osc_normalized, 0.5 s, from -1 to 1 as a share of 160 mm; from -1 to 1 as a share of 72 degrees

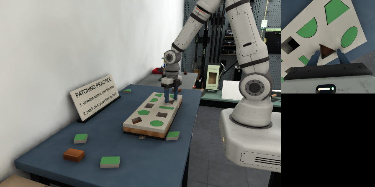R 417 -119 62, 0 0 -100, -55 -84 0, 59. Base. Camera 294 863 420, 27 -91 -32, -96 -28 -1

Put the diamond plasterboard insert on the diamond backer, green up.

[-0.089, 0.443, 0.144, -0.001, -0.004, 0.195, -0.08, 0.000, 0.000, 0.000]
